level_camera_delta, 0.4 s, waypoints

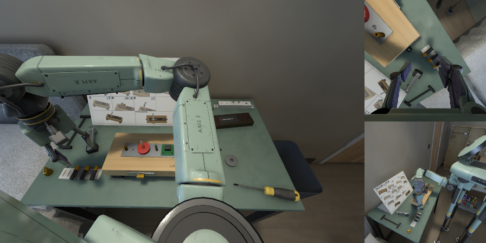R -320 387 227, 1 100 -2, -65 -1 -76, 64. Base. Head 22 48. Camera 535, 0 74 67, 100 0 0

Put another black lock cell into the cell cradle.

R417533491501430502500 B500500500 E499500
